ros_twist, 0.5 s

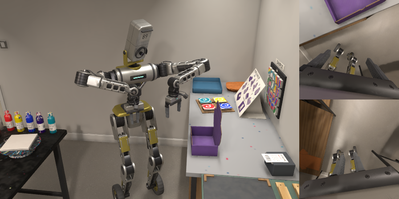R 349 -133 177, 0 0 -100, 0 -100 0, 26. L 350 137 174, 0 -1 -100, 38 -92 1, 110. Base. Camera 1727 -652 961, -84 38 -40, 42 91 -3

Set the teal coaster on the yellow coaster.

right_twist: {linear: {x: 0.000, y: 0.000, z: 0.000}, angular: {x: 0.00, y: 0.00, z: 0.00}}
right_gripper: {position: 0.026}
left_twist: {linear: {x: -0.023, y: 0.288, z: 0.012}, angular: {x: 0.00, y: 0.00, z: 0.35}}
left_gripper: {position: 0.110}
cmd_vel: {linear: {x: 0.000, y: 0.000}, angular: {z: 0.000}}
